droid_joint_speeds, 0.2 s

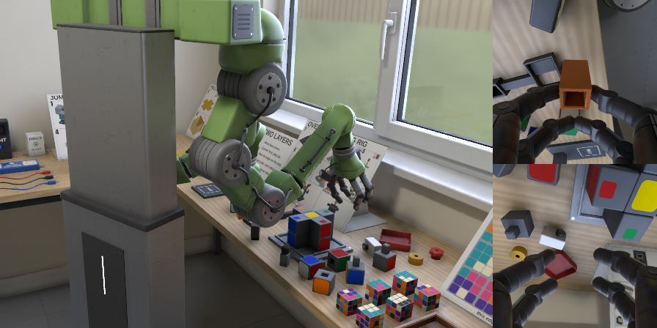R joints 15 -29 59 99 126 140 36, 448 -295 167, 33 -9 -94, 25 97 0, 40, tips 18 -28 147, 18 28 147, -18 28 147, -18 -28 146. L joints -39 -22 49 90 95 153 104, 395 48 91, 21 25 -95, -74 67 1, 24, tips 18 20 146, 18 -20 146, -18 -6 142, -18 6 142. Torso joints 667. Base. Camera -777 -801 680, 78 55 -31, 59 -81 3

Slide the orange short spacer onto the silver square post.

[0.00, 0.00, 0.00, 0.00, 0.00, 0.00, 0.00, 0.68, 0.000, 0.000, 0.000, 0.000, 0.000, 0.000, 0.000, 0.000, 0.000, 0.000, 0.000, 0.000, 0.58, -0.06, 0.43, -0.05, 0.25, -0.08, -1.10, 0.93, 0.000, 0.005, 0.000, 0.000, -0.016, 0.010, 0.000, -0.010, 0.003, 0.000, 0.010, 0.003, 0.000, 0.000, 0.000, 0.00]
